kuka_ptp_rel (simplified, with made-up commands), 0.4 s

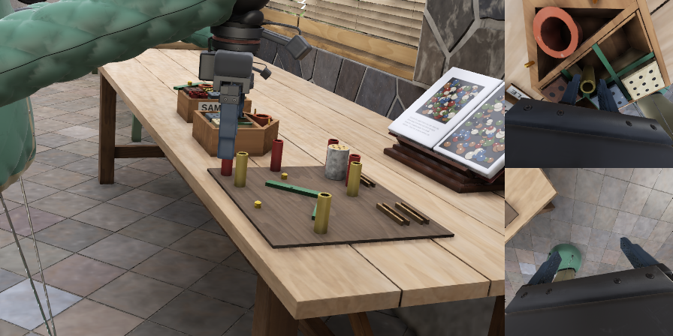R joints 102 77 -80 108 -80 110 -147, 639 -540 1076, 0 0 -100, 0 -100 0, 110. L joints 111 78 -112 118 92 -87 8, 625 483 874, 0 1 -100, -51 -86 -1, 33. Torso joints 527. Camera 662 -1408 1310, 2 95 -30, 100 1 9

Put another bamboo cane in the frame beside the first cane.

R: PTP_REL {A1 0.07, A2 -0.03, A3 0.04, A4 -0.05, A5 0.05, A6 0.10, A7 0.00}
L: PTP_REL {A1 1.10, A2 -0.17, A3 -0.47, A4 -0.10, A5 0.48, A6 -0.43, A7 -0.01}
L: GRIP(41.7)
SET_torso({t1 -1.2})
